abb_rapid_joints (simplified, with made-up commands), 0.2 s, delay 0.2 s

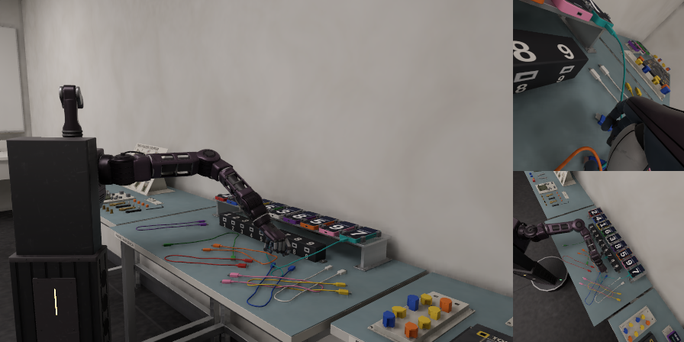R joints 97 60 111 85 -74 -29 -34, -13 -698 31, 0 0 -100, -57 -82 0, 25, tips 13 13 91, 13 66 91, 6 36 63, -8 34 56, -18 34 49. Torso joints 649. Base. Camera -1426 -571 569, 99 -4 -17, -4 -100 1
MoveAbsJ [96.9,60.1,111.3,84.6,-74.4,-29.4,-33.5], v10, fine, tool0;
g_MoveTo 25.3;
Set_thumb [12.9,13.3,90.8];
Set_index [13.2,65.8,90.9];
Set_middle [5.6,36.5,62.6];
Set_ring [-8.5,33.6,55.5];
Set_little [-18.4,33.5,49.3];
Set_torso [649.2];
Set_base [0.0,0.0,0.0];

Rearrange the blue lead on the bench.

MoveAbsJ [100.7,55.8,99.0,91.0,-72.6,-40.1,-38.4], v300, fine, tool0;
g_MoveTo 25.4;
Set_thumb [12.9,13.2,90.8];
Set_index [13.0,65.9,91.0];
Set_middle [5.6,36.5,62.7];
Set_ring [-8.5,33.5,55.5];
Set_little [-18.2,33.5,49.3];
Set_base [-0.1,-0.2,0.0];
